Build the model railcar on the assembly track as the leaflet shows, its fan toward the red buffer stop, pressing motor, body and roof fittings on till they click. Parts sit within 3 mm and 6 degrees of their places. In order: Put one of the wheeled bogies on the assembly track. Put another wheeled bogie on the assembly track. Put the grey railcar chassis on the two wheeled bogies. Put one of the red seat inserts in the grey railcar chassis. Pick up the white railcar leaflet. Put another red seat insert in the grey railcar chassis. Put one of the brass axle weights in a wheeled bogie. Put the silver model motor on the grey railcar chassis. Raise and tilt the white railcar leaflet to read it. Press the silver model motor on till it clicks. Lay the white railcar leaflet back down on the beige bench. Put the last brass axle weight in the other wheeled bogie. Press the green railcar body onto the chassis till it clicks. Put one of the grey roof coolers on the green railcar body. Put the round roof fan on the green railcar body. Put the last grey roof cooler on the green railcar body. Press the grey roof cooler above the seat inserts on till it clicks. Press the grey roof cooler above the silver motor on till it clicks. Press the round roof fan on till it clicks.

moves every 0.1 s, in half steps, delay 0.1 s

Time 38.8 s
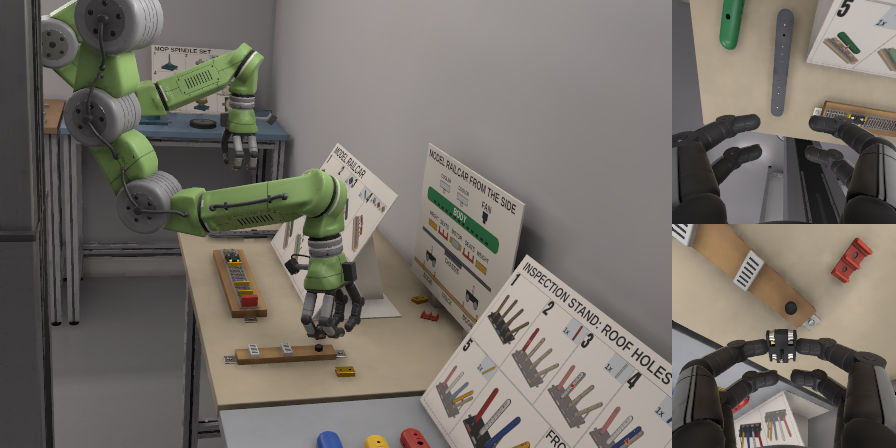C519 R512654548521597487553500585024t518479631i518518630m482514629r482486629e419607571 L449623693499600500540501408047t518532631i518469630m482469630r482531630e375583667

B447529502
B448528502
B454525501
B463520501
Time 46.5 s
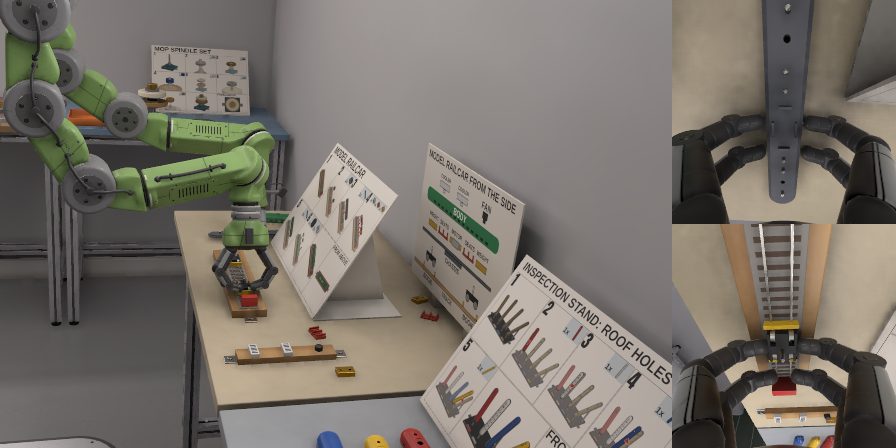C519 R470663602508596474596499526026t518478631i518520632m482515630r482485630e394608589 L462670699500600500532500405032t518524631i518476630m482476630r482524630e387595684

Rt500497500i500503500m500503500r500496500 Lt500501498i500504498m500504498r500497498
Rt500495499i500506499m500508500r500493500 Lt500498496i500509495m500509495r500492495
Rt500495499i500506499m500510500r500491500 Lt500494496i500512494m500512494r500488494
Rt500498500r500493501 Li500510495m500511495
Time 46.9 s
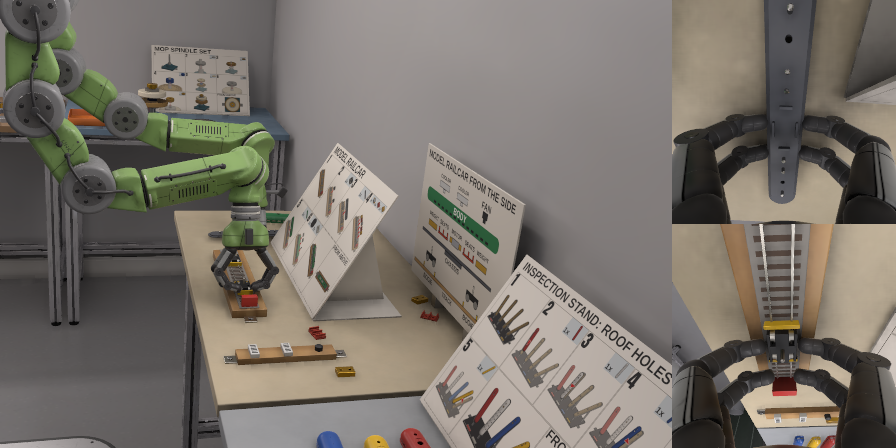C519 R470663602508596474596499526035t518474631i518524631m482521630r482479630e394608589 L462670699500600500532500405031t518525630i518477630m482477630r482524630e387595684

Li500510496m500510496r500489496
Lt500495498
Rr500499500
R498496499 L497498498500498500500
R499482497 L497486498500492500500
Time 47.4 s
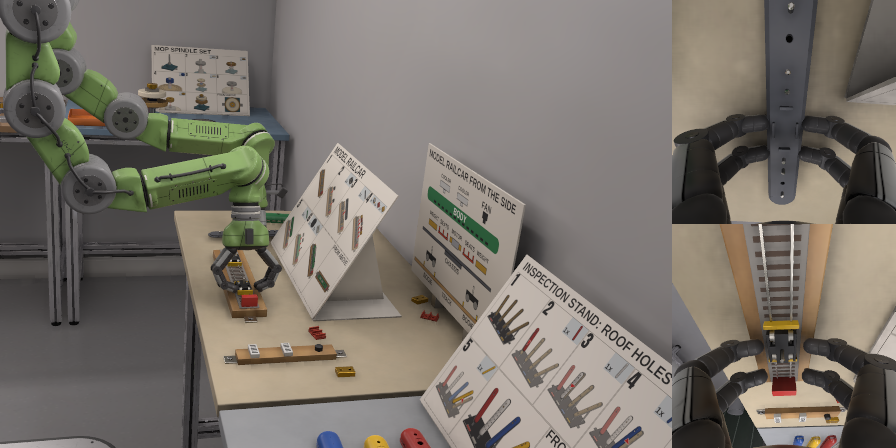C519 R470663602508596474596499527039t518473631i518527631m482527630r482473631e394608589 L462670699500600500533500405031t518524629i518478629m482477629r482524629e387595684

R502468492 L497472498500486500500
R512460470500502500500 L497462494500476500500
R523460446500504500500 L494458490500468500500
R532470422500506500500 L493462487500462500500
